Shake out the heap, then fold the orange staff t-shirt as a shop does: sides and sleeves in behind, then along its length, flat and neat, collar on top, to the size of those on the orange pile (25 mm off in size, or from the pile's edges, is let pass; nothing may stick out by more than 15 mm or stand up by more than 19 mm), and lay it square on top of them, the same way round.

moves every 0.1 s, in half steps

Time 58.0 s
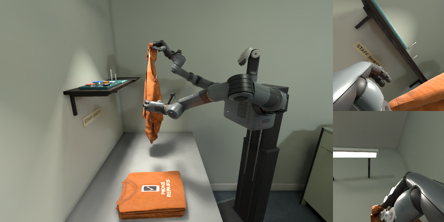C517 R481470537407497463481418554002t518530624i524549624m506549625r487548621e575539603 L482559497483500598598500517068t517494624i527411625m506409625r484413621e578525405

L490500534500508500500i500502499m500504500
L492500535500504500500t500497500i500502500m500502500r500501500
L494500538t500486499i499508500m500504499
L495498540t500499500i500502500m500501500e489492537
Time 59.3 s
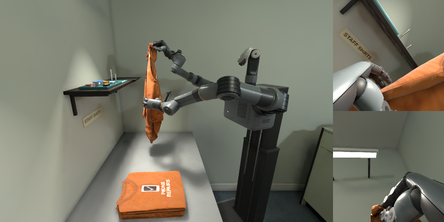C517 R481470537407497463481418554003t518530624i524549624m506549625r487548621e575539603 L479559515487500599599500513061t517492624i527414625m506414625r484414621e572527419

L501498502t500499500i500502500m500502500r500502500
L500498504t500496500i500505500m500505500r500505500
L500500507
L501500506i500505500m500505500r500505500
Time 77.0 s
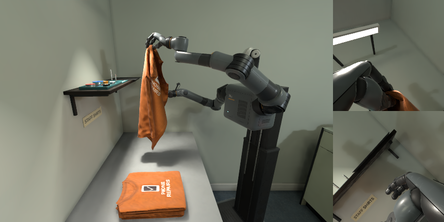C517 R490565578445508417417500555062t517508624i527586624m506586625r484586621e621595603 L481473511424547545544588484000t516462624i524448625m506447626r487453621e583505421

hold
hold
hold
hold
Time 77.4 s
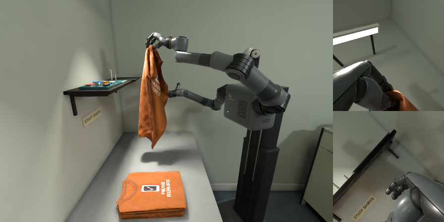C517 R490565578445508417417500555062t517508624i527586624m506586625r484586621e621595603 L481473511424547545544588484000t516462624i524448625m506447626r487453621e583505421

hold
hold
hold
hold
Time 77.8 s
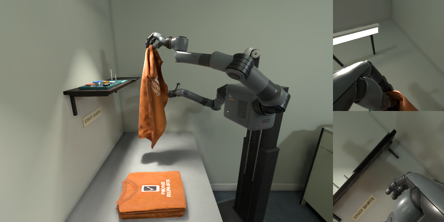C517 R490565578445508417417500555062t517508624i527586624m506586625r484586621e621595603 L481473511424547545544588484000t516462624i524448625m506447626r487453621e583505421

hold
hold
hold
hold
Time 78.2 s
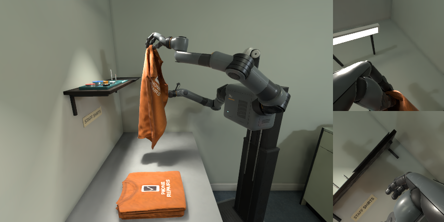C517 R490565578445508417417500555062t517508624i527586624m506586625r484586621e621595603 L481473511424547545544588484000t516462624i524448625m506447626r487453621e583505421

hold
hold
hold
hold
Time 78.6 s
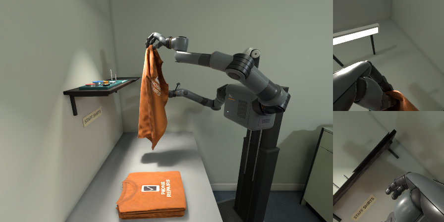C517 R490565578445508417417500555062t517508624i527586624m506586625r484586621e621595603 L481473511424547545544588484000t516462624i524448625m506447626r487453621e583505421

hold
hold
hold
hold
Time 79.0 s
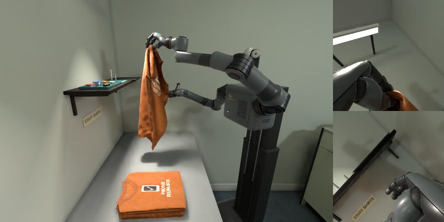C517 R490565578445508417417500555062t517508624i527586624m506586625r484586621e621595603 L481473511424547545544588484000t516462624i524448625m506447626r487453621e583505421

hold
hold
hold
hold
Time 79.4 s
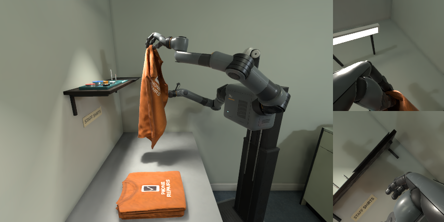C517 R490565578445508417417500555062t517508624i527586624m506586625r484586621e621595603 L481473511424547545544588484000t516462624i524448625m506447626r487453621e583505421

hold
hold
hold
hold
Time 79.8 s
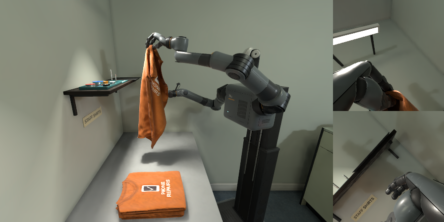C517 R490565578445508417417500555062t517508624i527586624m506586625r484586621e621595603 L481473511424547545544588484000t516462624i524448625m506447626r487453621e583505421

hold
hold
hold
hold
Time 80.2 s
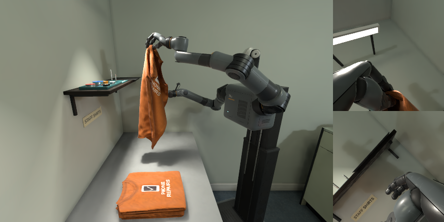C517 R490565578445508417417500555062t517508624i527586624m506586625r484586621e621595603 L481473511424547545544588484000t516462624i524448625m506447626r487453621e583505421

hold
hold
hold
hold
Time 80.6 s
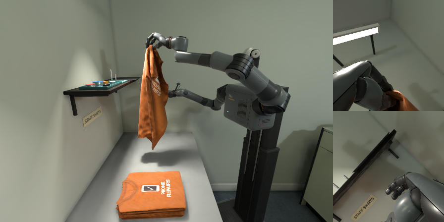C517 R490565578445508417417500555062t517508624i527586624m506586625r484586621e621595603 L481473511424547545544588484000t516462624i524448625m506447626r487453621e583505421

hold
hold
R501502495500498500500 L500500493501496497500
R502504487498496501500 L497502488500492496500
R505506481498496501500 L496504481500488493500
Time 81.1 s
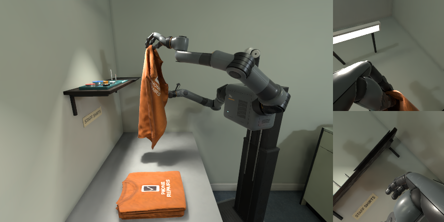C517 R490566576446507416416500554062t517508624i527586624m506586625r484586621e621595603 L480474509423549542547587485000t516462624i524448625m506447626r487453621e584503421

R505508476498494501500 L494508478502484492500
R504510475498494501500 L496508477502484492500
R504508475498494501500 L495506475499484491500
R505508476498494501500 L493508476499482491500
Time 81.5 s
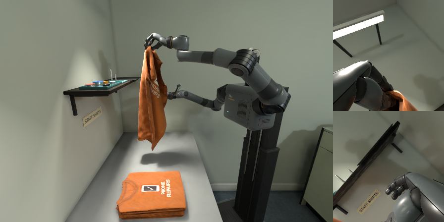C517 R491567571450506414413501550062t517508624i527586624m506586625r484586621e621596602 L478476503422553533554584493000t516462624i524448625m506447626r487453621e586501421

R505508476499494503500 L494508478502484492500e512484509
R503510477498494501500 L494508478502484492500e512484509
R503510477498494501500 L493504476501482490500e508488509
R504510475498494501500 L493506476501482490500e504492511
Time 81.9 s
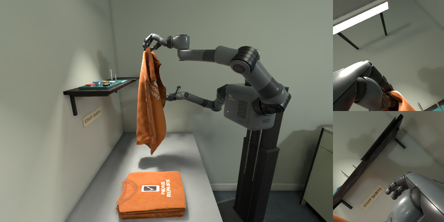C517 R492570566454504411411500546062t517508624i527586624m506586625r484586621e621597602 L477478498422558524560580501000t516462624i524448625m506447626r487453621e588498423

R504510475498494501500 L494508478501484490500e504492511
R505508476498494501500 L494508478499484491500
R505508476498492501500 L493506476500484493500
R505508476498492501500 L493506476502484492500
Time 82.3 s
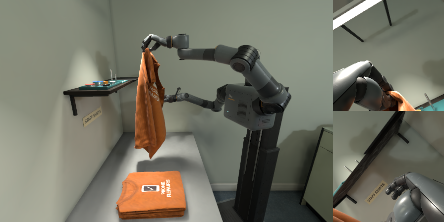C517 R493572560459503409409500541062t517508624i527586624m506586625r484586621e621598601 L475480493424563515565576510000t516462624i524448625m506447626r487453621e589497425

R502508476498494501500 L493506476501482490500
R504510475498494501500 L493508476501482490500
R505508476498494501500 L494506478500484493500
R504508479498494501500 L493506481500486493500
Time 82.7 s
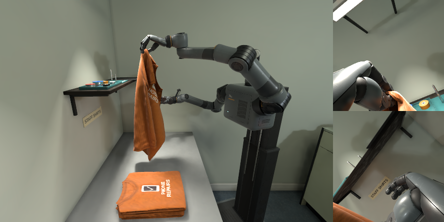C517 R493574555463501407407500537062t517508624i527586624m506586625r484586621e620599600 L473482488427568507568571518000t516462624i524448625m506447626r487453621e588496428

R502506480498496501500 L493504481500486493500t505468486
R503506485498496501500 L495504484501488495500
R503504489 L498502489501492497500
L500500496501496497500
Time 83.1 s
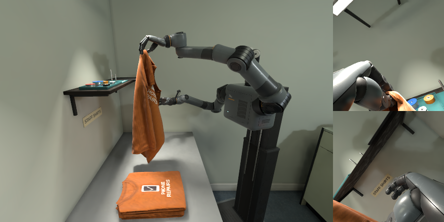C517 R494575552465500406406500535062t517508624i527586624m506586625r484586621e620600600 L472483485429571502569568524000t516462624i524448625m506447626r487453621e588497431

hold
L502498499500500500500
hold
L502500499
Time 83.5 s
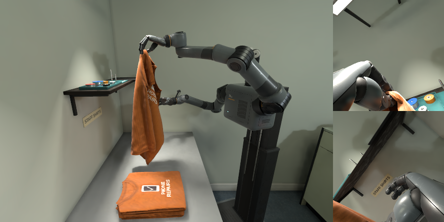C517 R494575552465500406406500535062t517508624i527586624m506586625r484586621e620600600 L472483485429571502569568524000t516462624i524448625m506447626r487453621e588497431

hold
hold
hold
hold
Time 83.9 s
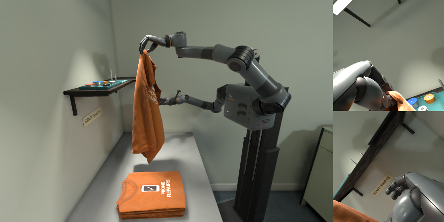C517 R494575552465500406406500535062t517508624i527586624m506586625r484586621e620600600 L472483485429571502569568524000t516462624i524448625m506447626r487453621e588497431

hold
hold
hold
hold
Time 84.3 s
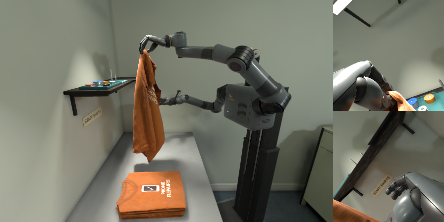C517 R494575552465500406406500535062t517508624i527586624m506586625r484586621e620600600 L472483484429571502569568524000t516462624i524448625m506447626r487453621e588497431

hold
hold
hold
hold
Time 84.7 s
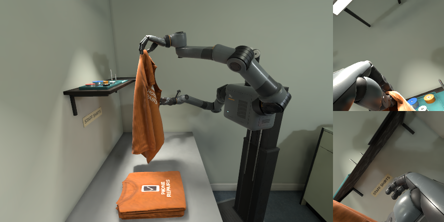C517 R494575552465500406406500535062t517508624i527586624m506586625r484586621e620600600 L472483485429571502569568524000t516462624i524448625m506447626r487453621e588497431

hold
hold
hold
hold
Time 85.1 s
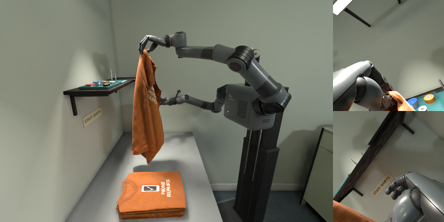C517 R494575552465500406406500535062t517508624i527586624m506586625r484586621e620600600 L472483485429571502569568524000t516462624i524448625m506447626r487453621e588497431

hold
hold
hold
hold
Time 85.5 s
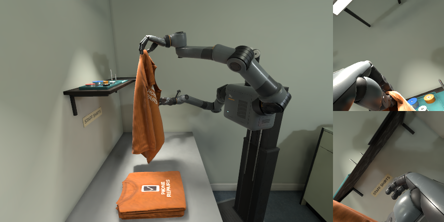C517 R494575552465500406406500535062t517508624i527586624m506586625r484586621e620600600 L472483485429571502569568524000t516462624i524448625m506447626r487453621e588497431

hold
hold
hold
hold
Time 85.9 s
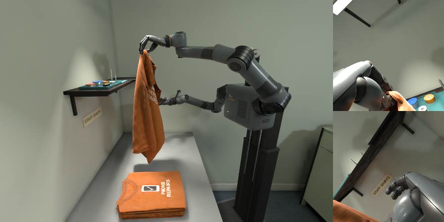C517 R494575552465500406406500535062t517508624i527586624m506586625r484586621e620600600 L472483485429571502569568524000t516462624i524448625m506447626r487453621e588497431

hold
hold
hold
hold
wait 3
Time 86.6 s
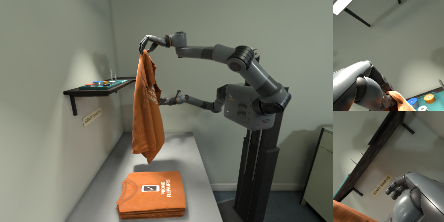C517 R494575552465500406406500535062t517508624i527586624m506586625r484586621e620600600 L472483485429571502569568524000t516462624i524448625m506447626r487453621e588497431

hold
hold
hold
hold
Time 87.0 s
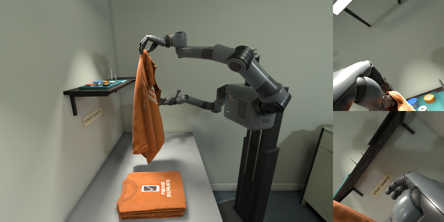C517 R494575552465500406406500535062t517508624i527586624m506586625r484586621e620600600 L472483485429571502569568524000t516462624i524448625m506447626r487453621e588497431

hold
hold
hold
hold
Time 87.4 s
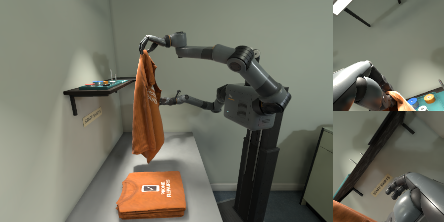C517 R494575552465500406406500535062t517508624i527586624m506586625r484586621e620600600 L472483485429571502569568524000t516462624i524448625m506447626r487453621e588497431

hold
hold
hold
hold
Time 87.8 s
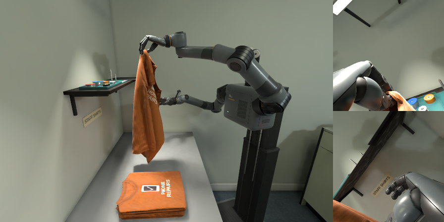C517 R494575552465500406406500535062t517508624i527586624m506586625r484586621e620600600 L472483485429571502569568524000t516462624i524448625m506447626r487453621e588497431

hold
hold
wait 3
R502502487500504500500
R504502475500508500500e506508494
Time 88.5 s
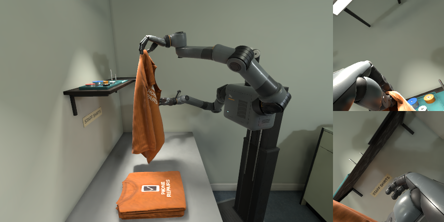C517 R494575551463500407407500537062t517508624i527586624m506586625r484586621e620600599 L472483485429571502569568524000t516462624i524448625m506447626r487453621e588497431

R508498463498510501500
R510496453498514501500
R509498448498516501500
R509498448499516503500
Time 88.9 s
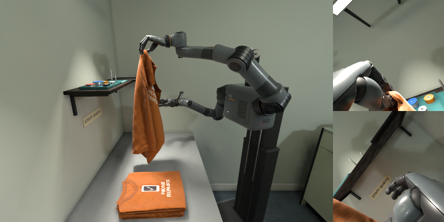C517 R495575541453499412411500547062t517508624i527586624m506586625r484586621e620613586 L472483485429571502569568524000t516462624i524448625m506447626r487453621e588497431

R509498448499516503500
R510500450498516501500
R509500451498516501500e502534408
R509498451498514501500e504522424
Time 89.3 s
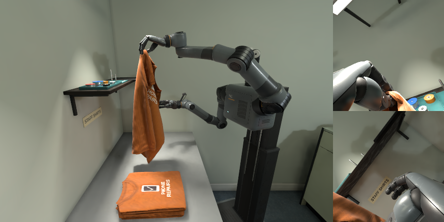C517 R497575530443498418418500557062t517508624i527586624m506586625r484586621e620624564 L472483484429571502569568524000t516462624i524448625m506447626r487453621e588497431

R508498454498514501500e508514433
R507498461498512501500e507510445
R505500469498510501500e505506458
R503500477498508501500e505504469
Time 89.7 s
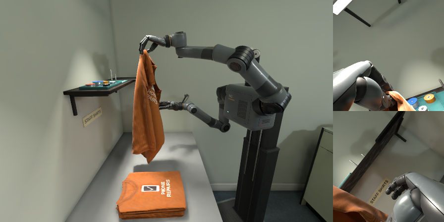C517 R498575522436497423423500564062t517508624i527586624m506586625r484586621e622626551 L472483484429571502569568524000t516462624i524448625m506447626r487453621e588497431

R503500489e503500485
hold
hold
hold
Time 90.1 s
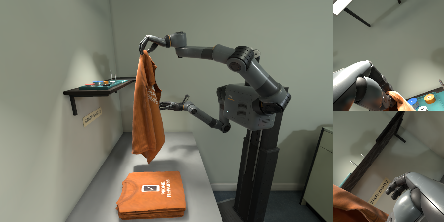C517 R498575521435496424424500565062t517508624i527586624m506586625r484586621e622626549 L472483485429571502569568524000t516462624i524448625m506447626r487453621e588497431

R498500492500502500500
R496500481500504500500e494502478
R491498473500508500500e489502474
R486498469500510500500e486502469
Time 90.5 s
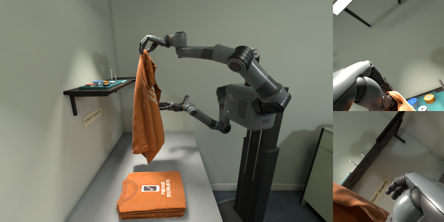C517 R497575517432496427427500568062t517508624i527586624m506586625r484586621e621627545 L472483484429571502569568524000t516462624i524448625m506447626r487453621e588497431

R485498467501510502500e484500468
R484498472500510500500e483500471
R482498473500508500500e478500478
R481498474500506500500e475500489
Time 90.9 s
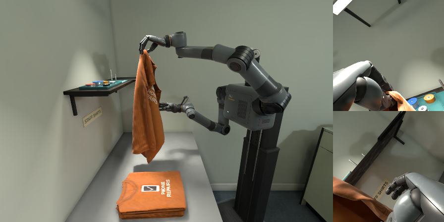C517 R492575511427497431431500573062t517508624i527586624m506586625r484586621e617627539 L472483484429571502569568524000t516462624i524448625m506447626r487453621e588497431

R475498477500506500500e470500496
R475498480500506500500e466500501
R474500483500506500500e466500506
R476500486500506500500e468498509
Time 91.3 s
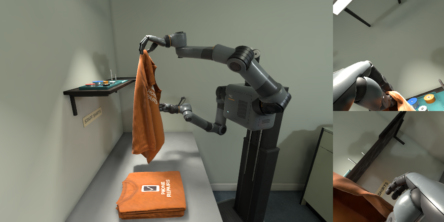C517 R487574507424497435435500576062t517508624i527586624m506586625r484586621e610627539 L472483484429571502569568524000t516462624i524448625m506447626r487453621e588497431

R480498489e474498511
R486498492500502500500e480498509
R494500497e491500505
hold
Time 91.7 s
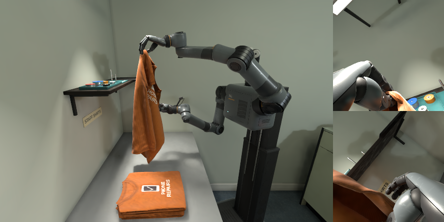C517 R484574505423497436436500577062t517508624i527586624m506586625r484586621e606626540 L472483484429571502569568524000t516462624i524448625m506447626r487453621e588497431

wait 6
Rt500504500i499494500m500495500r500495500
hold
Rt500504500m500495500r500495500
Rt500504500i500495500m500495500r500495500
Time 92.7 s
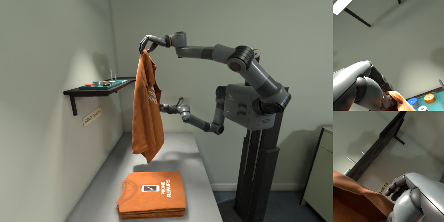C517 R484574506423497436436500577054t517511624i527581624m506581625r484582621e606626540 L472483484429571502569568524000t516462624i524448625m506447626r487453621e588497431

Rt500504500i500495500m500495500r500495500
Rt500504500i500495500m500495500r500495500
Rt500504500i500496500m500495500r500495500
Rt500504500i500496500m500495500r500495500
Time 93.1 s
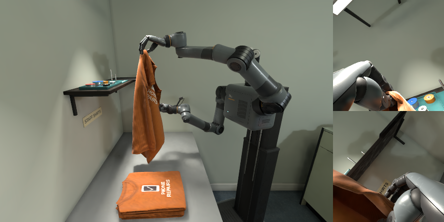C517 R484574506423497436436500577044t517515624i526575624m506575625r485576621e606626540 L472483484429571502569568524000t516462624i524448625m506447626r487453621e588497431

Rt500504500i500496500m500495500r500495500
Rt500504500i500496500m500495500r500495500
Rt500505500i500496500m500495500r500495500
Rt500505500i500496500m500495500r500495500
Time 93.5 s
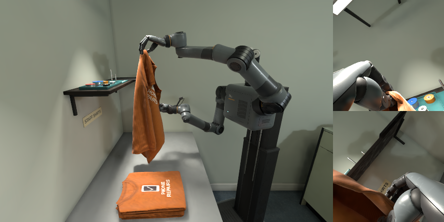C517 R484574505423497436436500577033t517520624i526570624m506569625r485570621e606626540 L472483484429571502569568524000t516462624i524448625m506447626r487453621e588497431

Rt500505500i500496500m500495500r500495500
Rt500505500i500496500m500495500r500495500
Rt500505500i500496500m500495500r500495500
Rt500505500i500496500m500494500r500495500
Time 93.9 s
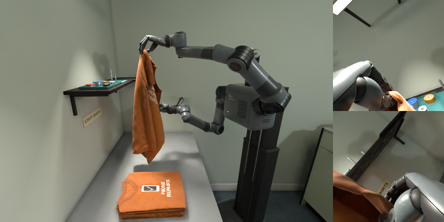C517 R484574505423497436436500577022t517526624i525566624m506563625r486563621e606626540 L472483484429571502569568524000t516462624i524448625m506447626r487453621e588497431

Rt500505500i500496500m500494500r500495500
Rt500505500i500496500m500494500r500495500
Rt500506500i500496500m500494500r500495500
Rt499506500i500496500m500494500r500495500
